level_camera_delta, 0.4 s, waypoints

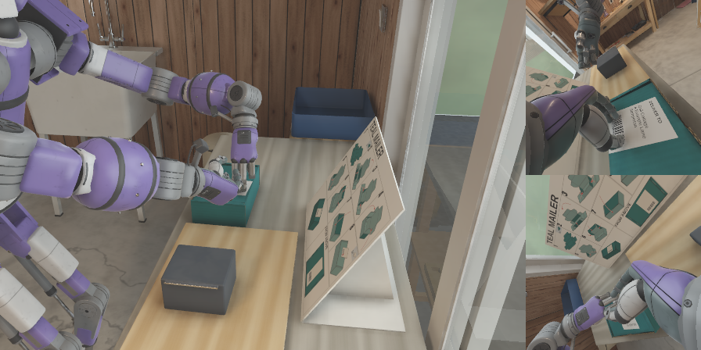R -70 454 895, 12 0 99, 66 75 -8, 12, tips 15 28 124, 15 66 126, 7 43 74, -10 40 66. L -53 562 1021, 2 100 0, -2 0 100, 32, tips 15 -23 124, 24 -70 125, 6 -70 125, -10 -40 66. Base. Camera 646, 0 47 88, 100 -1 0

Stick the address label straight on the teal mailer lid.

R501500500500500500501t500501500i500500500m500500500r500500500 L500509501500500500480t500487498i499506499m500506498r500500495 B500500500
